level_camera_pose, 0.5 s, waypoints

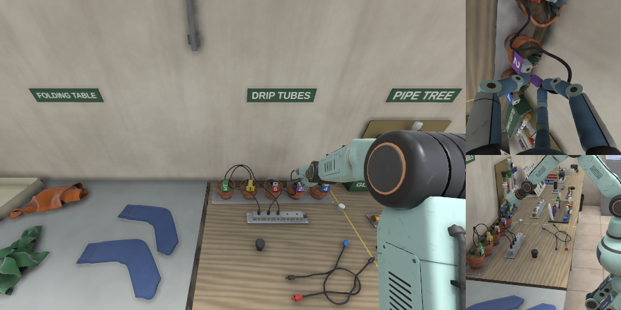R 331 545 604, 14 69 71, 13 -72 68, 18, tips 0 -34 147, 8 2 145, -8 2 145. Base. Camera 1550, 0 58 82, 100 0 0
R583636401514569571513428568018t500500500i500500500m500500500 B500500500

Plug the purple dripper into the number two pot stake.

R581639402514569571513428568003i495500498m506499498
